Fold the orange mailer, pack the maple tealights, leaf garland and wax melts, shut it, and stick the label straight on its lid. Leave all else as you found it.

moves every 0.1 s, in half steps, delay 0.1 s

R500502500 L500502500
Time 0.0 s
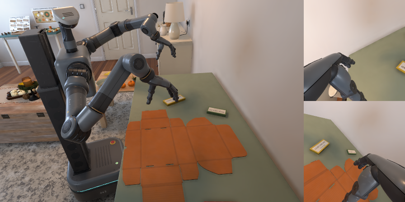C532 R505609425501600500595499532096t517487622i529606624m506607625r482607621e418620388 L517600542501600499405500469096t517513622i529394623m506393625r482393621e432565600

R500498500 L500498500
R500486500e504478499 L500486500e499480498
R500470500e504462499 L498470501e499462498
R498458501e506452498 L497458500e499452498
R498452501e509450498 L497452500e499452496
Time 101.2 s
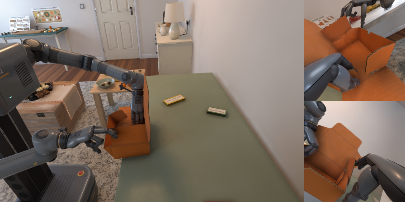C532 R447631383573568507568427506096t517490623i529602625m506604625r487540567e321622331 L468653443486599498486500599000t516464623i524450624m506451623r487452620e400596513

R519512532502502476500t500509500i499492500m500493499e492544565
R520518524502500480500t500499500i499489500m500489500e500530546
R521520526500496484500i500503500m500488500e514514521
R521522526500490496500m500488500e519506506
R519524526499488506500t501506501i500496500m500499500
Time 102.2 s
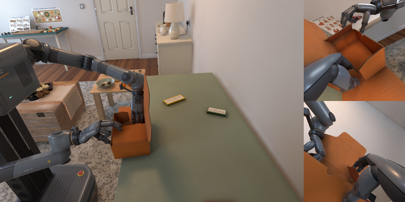C532 R452634396582556511555417507077t516498624i528592625m506590625r487540564e323632345 L468653443486599498486500599000t516464623i524450624m506451623r487452620e400596513

R508510501499502512500i500496501e505502506
R511512505496502524500i500496500e521494490
R513518507497502530500t500503500i500496500
R513522507495500537500
R514524503492498547500t500502500m500499500
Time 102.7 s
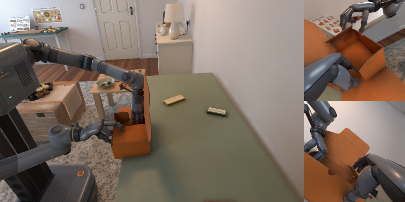C532 R453635397574567510566425507071t517502625i527589625m506589625r487540564e327631343 L468653443486599498486500599000t516464623i524450624m506451623r487452620e400596513

R514524499489492553500t500502500i500497500m500498500
R516524494489486553500
R513518491490474543500t500503500m500498500
R511514487491460531500t500503500i500498500m500498500
R508512483494450521500t500504500i500498500m500497500r500501499
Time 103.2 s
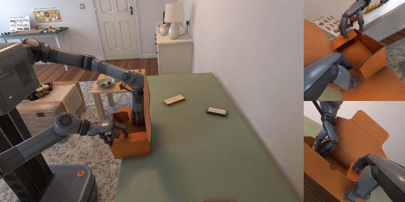C532 R454639397539592509589460523066t517504625i527586625m506588624r487540564e348613326 L468653443485599498486500599000t517464623i524450624m506451623r487452620e400596513

R508510481496446517500t500505500i500497500m500496500
R508508481495450515500t500506500i500497500m500495500r500501498
R508506481495460513500t501507500i500496500m500493500e542384478
R506506483497470512500t500508499i500495499m500492499
R504504483495478511500t500508499i500495499m500491499
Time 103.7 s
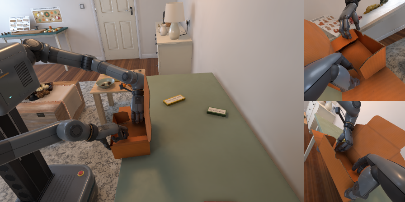C532 R454640393521597515573474563057t518511625i527582625m506587624r487541562e359585315 L468653443485599498486500599000t517464623i524450624m506451623r487452620e400596513

R503506486495482509500m500493499
R503508488493484509500t499498499i500504500m500499500r500499502
R507508485493480509500t498493500i501507501m500502501r500499504
R514508481493470507500t499486500i501513501m500508501r500499505
R522508482495460507500t499494500i500504500m500500501
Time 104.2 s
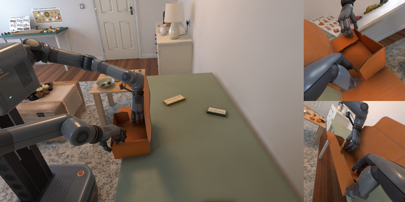C532 R453640388511599512561484577053t518514624i527581625m506585624r487541563e364574316 L468653443485599498486500599000t517464623i524450624m506451623r487452621e400596513

R529508487497456506500t500493500i501505500m500504500
R536508495496458504500t500505500i500497500m500500499
R542512502496464502500i500496500
R549514509496464502500t500504500i500497500m500499500
R553516513494460503500t500503500i500496500m500500501
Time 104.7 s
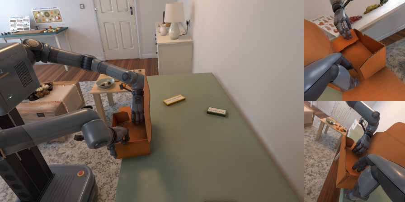C532 R461641386503599510525489596061t517510624i527585625m506591624r487540567e379581327 L468653443485599498486500599000t517464623i524450624m506451623r487452621e400596513

R553518511492456501500t500503500i500496500
R545522506488454501500i500501500
R532520501486462501500t500503500
R518518498490480501500t500503500
R510516495t500503500
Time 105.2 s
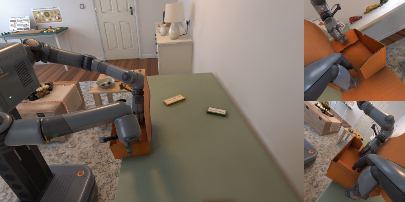C532 R471643388500600503487497599059t517513624i527586625m506591625r487540565e394582346 L468653443485599498486500599000t517464623i524450624m506451623r487452621e400596513

Rt500503500i500501500
Rt500503500
Rt500503500
hold
Rt500503500
hold
Rt500502500
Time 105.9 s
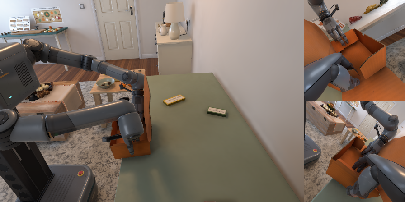C532 R471643388500600502486498599054t517519624i527588625m506591625r487540565e394582347 L468653443485599498486500599000t517464623i524450624m506451623r487452621e400596513

Rt500503500
hold
hold
Rt500503500
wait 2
Rt499503500
hold
Rt500503500
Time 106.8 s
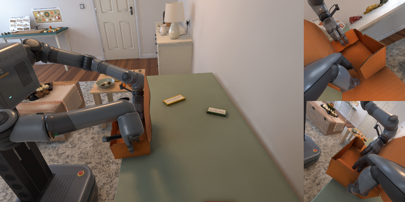C532 R471643388501600502486498599048t517525624i527588625m506591625r487540565e394582346 L468653443485599498486500599000t517464623i524450624m506451623r487452621e400596513

Rt500503500
Rt500503500
hold
R506516495498502502500t500502500
R504516498492502501500t501504498i500497500m500497499r500500501
R502518498486502499500r500500499
R502518500482502500500t500504498i500496500m500496499
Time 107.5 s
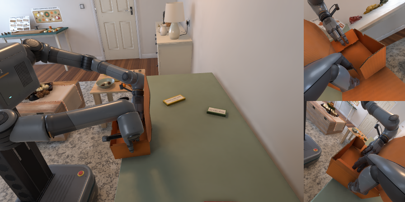C532 R471643388501600500486500599043t517529624i527588625m506590625r487540565e394582346 L468653443485599498486500599000t517464623i524450624m506451623r487452621e400596513

R502518500484502502500m500498500
R502516500492502501500e502486496
Rt501504499i500498500m500499500r500501500e499490494
Rt501505499i500498500
Rt501506499i500497500m500498500
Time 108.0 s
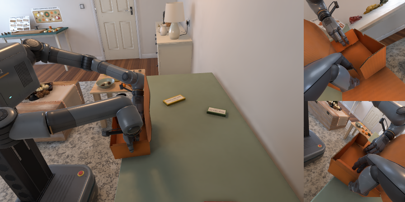C532 R471644388502599490486510599039t517531623i527585625m506586624r487540563e394580346 L468653443485599498486500599000t517464623i524450624m506451623r487452621e400596513

Rt501507499i500497500m500498500
Rt501508498i500496500m500497500r500500499
Rt501510498i500495500m500497500
Rt501511497i500495500m500497500
Rt502512497i500494500m500497500
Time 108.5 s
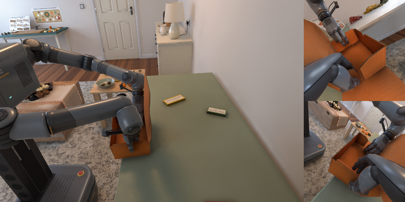C532 R471644388502599490486510599035t516532623i527583625m506584624r487541562e394580346 L468653443485599498486500599000t517464623i524450624m506451623r487452621e400596513

Rt502513497i500494500m500496500
R502514502t502514496i500494499m500496499r500500499
R502516502500502502500t503516495i500493499m500495499
R502518502t503517495i500493499m500495499
Rt503518494
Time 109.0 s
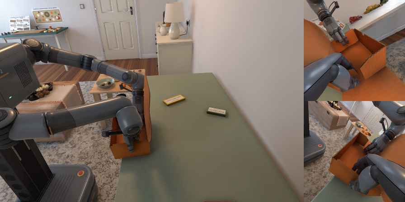C532 R471644387502599490486511599027t516534622i526578624m506578624r487542560e394580346 L468653443485599498486500599000t517464623i524450624m506451623r487452621e400596513

R502518504t503519494i500494500m500497500
Rt503520493m500497499r500500499
Rt504521492i500494499
Rt504521492m500497499
Rt504521492i500494499
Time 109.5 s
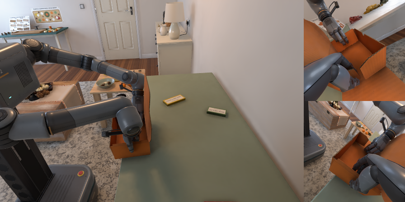C532 R471644387502599489486511598023t516536622i526575624m506575623r487543559e394580346 L468653443485599498486500599000t517464623i524450624m506451623r487452621e400596513

Rt504522491
Rt504523491m500498500r500499499
Rt504524490i500494499m500497500
R503516506500502502500t504525489r500500499
R503514506498502502500i500493499m500497499
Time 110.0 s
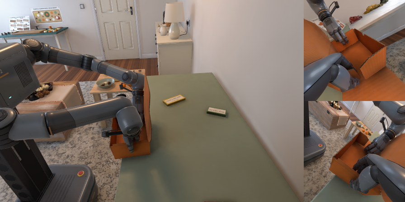C532 R471644386502599489486511598020t516537622i526574624m506574623r487542558e394580346 L468653443485599498486500599000t517464623i524450624m506451623r487452621e400596513

R503510506498502502500t505525489i500493499m500496499r500500499
R503506506498502502500t505525489
R503504508498502500500t505529487i499489498m500493498
Ri499488498m500492498
Rt505528487r500500499
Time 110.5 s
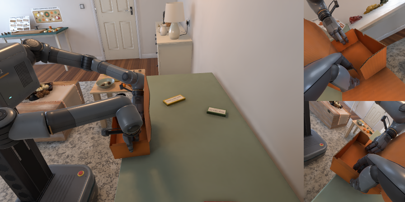C532 R470644386502599486487514598016t516540622i526573624m506572623r486543557e394580345 L468653443485599498486500599000t517464623i524450624m506451623r487452620e400596513

R505506510
hold
hold
R505510512494500501500t502516494i500494499m500496499
R505512512488500499500t500501500i500499500m500499500
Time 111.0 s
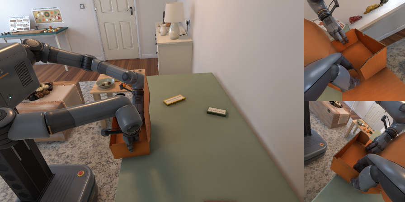C532 R470644386502599485487515598014t516541622i526571624m506571623r486543556e394579345 L468653443485599498486500599000t517464623i524450624m506451623r487452620e400596513

R505512512490500499500t500499500i500501500m500501500
R505512508t501502499i500499500m500501501r500497510
Rt502517494i499493499m500496500r500497508
Rt504530487i499487497m500489498r500499504
Rt504533484i499485496m500487496r500501498
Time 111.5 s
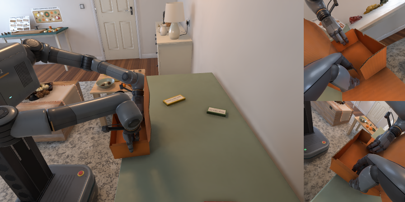C532 R470644387503598479486521597017t517537623i526570624m506570623r487540562e395579346 L468653443485599498486500599000t517464623i524450624m506451623r487452621e400596513

Rt504533484
Rr500501498
Rr500501498
Rr500501498
Rr500501498
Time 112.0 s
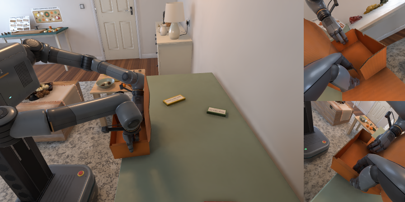C532 R471644386503598479486521597009t516541623i525567623m506567623r487543559e395579346 L468653443485599498486500599000t517464623i524450624m506451623r487452621e400596513

Rm500491497r500500498
Rt505529485
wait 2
R503506508508502501500t502515494i500495499m500495499
R505504508514502503500t500499500i500499500m500499500
R505504508512500503500i500501500m500501500
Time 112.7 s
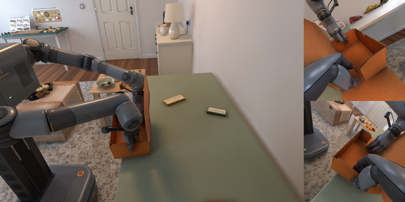C532 R470644386503598481487519597010t516541622i525567624m506567623r486543557e394579345 L468653443485599498486500599000t517464623i524450624m506451623r487452620e400596513

Rt500500499i500502500m500502500
Rt500502499
hold
Rt501511497i500497500m500497500r500498509
Rt503523491i499490498m500490497r500498506
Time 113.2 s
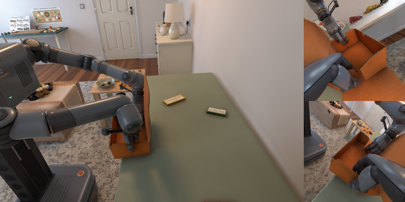C532 R470644387502599486486514598018t516535623i526569624m506569623r486543557e394580346 L468653443485599498486500599000t517464623i524450624m506451623r487452621e400596513

Rt505533484i499485496m500486495r500499502
Rt504531485r500501497
Rt504531485
Rr500501498
Rr500501498
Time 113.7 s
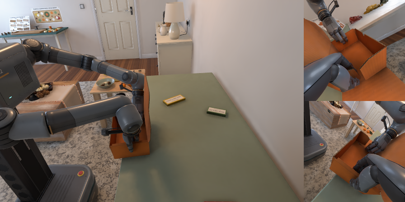C532 R470644386502599486486514598008t516539622i525564623m506563622r487542559e394580345 L468653443485599498486500599000t517464623i524450624m506451623r487452620e400596513

Rr500501498
Rr500500498
hold
hold
R505508508492500499500t502515494i500495498m500495498
R505510510486500497500t500499500i500499500m500499500r500500501
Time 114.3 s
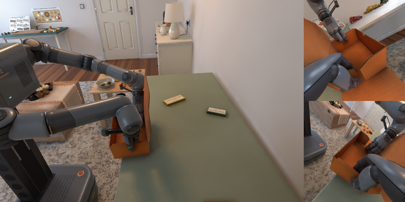C532 R470644386502599485487515598007t516540622i525564623m506564622r486543556e394579345 L468653443485599498486500599000t517464623i524450624m506451623r487452620e400596513

R505510510i500501500m500501500
Rt500500499i500502500m500502500
Rt500502499
Rt501504499i500502501m500502502r500497509
Rt502517495i500495500m500495500r500498507
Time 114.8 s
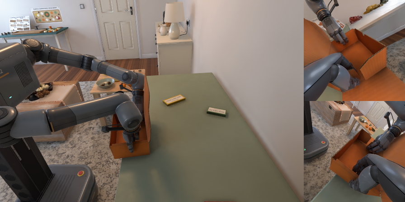C532 R470644387503598480487520597015t516535623i525566623m506566622r486543558e394579346 L468653443485599498486500599000t517464623i524450624m506451623r487452621e400596513

Rt504528488i499488497m500489496r500499503
Rt504531486i499486496m500486494r500501498
R504510502t504531485i499488496m500488495
Rr500501498
R504508504500502502500t504529486m500491496r500501498
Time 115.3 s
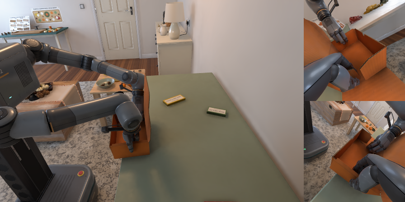C532 R471644387504598480487521597006t517538622i525561623m506561622r487542560e394579346 L468653443485599498486500599000t517464623i524450624m506451623r487452621e400596513

Rr500501498
R505508506500500502500r500500498
Rt504527487m500490496r500500498
hold
hold
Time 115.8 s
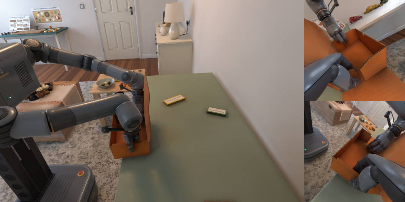C532 R471644386503598479487521597005t516540622i525562623m506561622r486543557e394579346 L468653443485599498486500599000t517464623i524450624m506451623r487452621e400596513

R505506506508500501500t502514495i500495499m500495498
R504502504514500503500t500501500i500499500m500499500r500500501
R504502504510500503500t500499500i500501500m500501500
Rt500499499i500501499m500501499
Rt500501499
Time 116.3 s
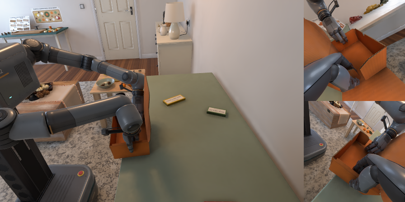C532 R470644387502599486487514598012t516535623i525563623m506563623r486543558e394580345 L468653443485599498486500599000t517464623i524450624m506451623r487452621e400596513

Rt501505499i500501501m500501501r500497509
Rt502518495i500495500m500495500r500498507
Rt504529488i499488497m500489496r500499502
R504508502t504531485i499486495m500486494r500500497
Rt504531485i499487495r500500497
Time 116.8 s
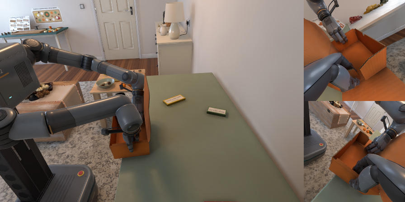C532 R471644387502599486487514598007t517538623i525561623m506561623r487541562e394580345 L468653443485599498486500599000t517464623i524450624m506451623r487452621e400596513

Ri499489496r500501498
Rm500490496r500501498
Rr500501498
Rr500501498
Rm500489495r500501498
hold
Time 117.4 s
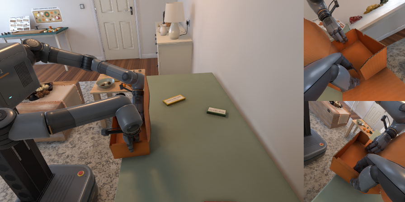C532 R470644386502599486487514598004t516540622i525561623m506560623r486543558e394580345 L468653443485599498486500599000t517464623i524450624m506451623r487452620e400596513

hold
R505508508494500501500t502515494i500494498m500494497
R505512508486500499500t500501500i500500501m500499500r500500501
Rt500499500i500501500m500501500
Rt500499500i500502500m500502501
Rm500502500
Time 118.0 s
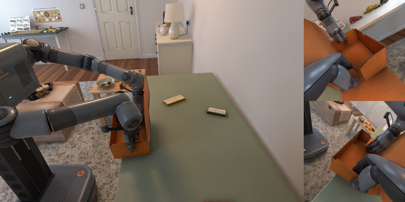C532 R470644387503598480487520597010t516535623i525562623m506561623r486543557e395579346 L468653443485599498486500599000t517464623i524450624m506451623r487452621e400596513

Rt501505499i500501501m500501501r500497509
Rt503517494i500494499m500494498r500497507
R504508502t504528488i499488496m500488496r500499502
Rt504531485i499486495m500486494r500501498
Rt504531485m500489495
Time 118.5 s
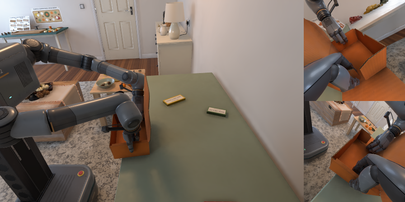C532 R471644387503598480487520597007t516536623i525560623m506560623r487541562e394579346 L468653443485599498486500599000t517464623i524450624m506451623r487452621e400596513

Rr500501498
Rt505530486r500501498
Rr500501498
Rt505529486r500500498
hold
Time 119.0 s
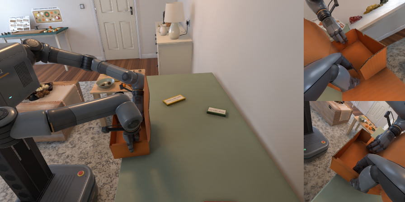C532 R471645386503598480487521597004t516539622i525559623m506559622r486543558e394579346 L468653443485599498486500599000t517464623i524450624m506451623r487452621e400596513

hold
R504504504506500501500t502515494i500495498m500495497
R504502502514500503500t500501500i500499500m500499500r500500501
Rt500499500i500501500m500501500
Rt500499500i500501500m500501500
R504504502
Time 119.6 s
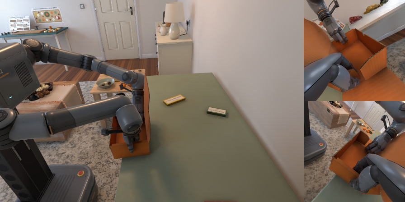C532 R470644387502599486487514598008t516536623i525561623m506560623r486543558e394580345 L468653443485599498486500599000t517464623i524450624m506451623r487452621e400596513

Rt502512497i500498500m500497500r500498508
Rt504524491i499491498m500491497r500498505
Rt505533484i499486495m500486494r500499501
Rt505531485r500501498
Rt505531485r500501498
